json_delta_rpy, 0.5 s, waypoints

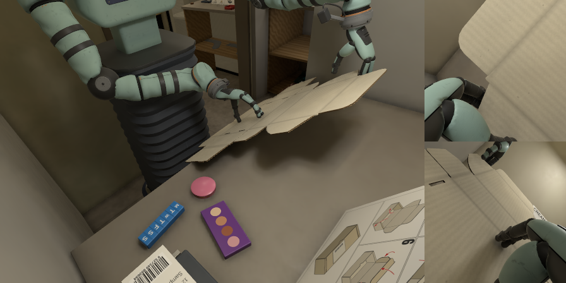R 427 95 861, 57 6 -82, 81 8 58, 81, tips 13 -10 102, 18 89 104, 3 90 105. L 601 259 980, -36 -4 -93, -93 -9 36, 35, tips 12 -15 105, 18 -63 105, 3 -63 105. Base. Camera 870 -334 1286, -65 42 -63, 62 77 -12

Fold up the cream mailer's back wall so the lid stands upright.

{"right": {"position": {"x": 5.3, "y": -1.2, "z": -4.4}, "rotation": {"roll": 0.1, "pitch": -0.5, "yaw": -0.4}, "grip": 0.90, "thumb": {"thumb_x": 2.2, "thumb_y": 5.0, "thumb_z": 1.0}, "index": {"index_x": 0.1, "index_y": -0.3, "index_z": 0.1}, "middle": {"middle_x": 0.0, "middle_y": -1.0, "middle_z": 0.9}}, "left": {"position": {"x": 0.4, "y": 0.5, "z": -1.7}, "rotation": {"roll": 0.3, "pitch": 0.1, "yaw": 0.0}, "thumb": {"thumb_x": -0.3, "thumb_y": -0.1, "thumb_z": -0.6}, "index": {"index_x": 0.0, "index_y": 0.1, "index_z": 0.0}, "middle": {"middle_x": 0.0, "middle_y": -0.1, "middle_z": 0.0}}, "base": {"forward": 0.1, "left": -0.2, "turn_left": 0.0}}
